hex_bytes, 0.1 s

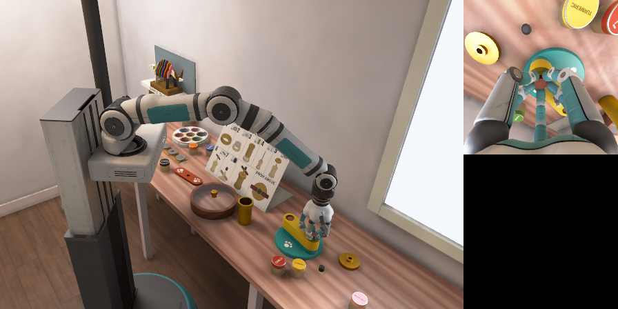R 333 908 953, 0 100 0, -55 0 84, 22, tips 0 -18 146, 18 -6 147, 11 15 147, -11 15 146, -18 -6 146. Base. Camera 1004, 2 52 85, 100 -4 0

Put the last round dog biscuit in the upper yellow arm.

7FE7FC806800800800DC38007E180A81A8008008008198008008197FF7DE7FA809800800800
